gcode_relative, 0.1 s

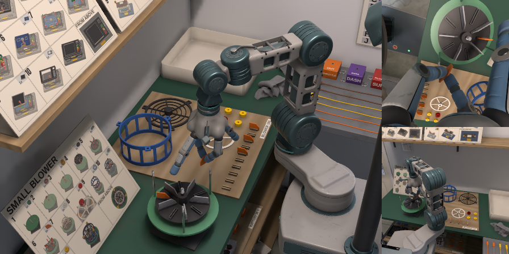R 398 108 1086, 4 4 -100, 88 -48 2, 0, tips 0 -9 157, 114 0 147, 0 9 158, -114 0 147. Base. Camera -26 1258 2218, 29 -71 -64, -93 -36 -2

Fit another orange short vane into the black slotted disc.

G91 G1 X0.5 Y6.1 Z-22.8 A1.2 B-0.7 C-2.6 S0.0
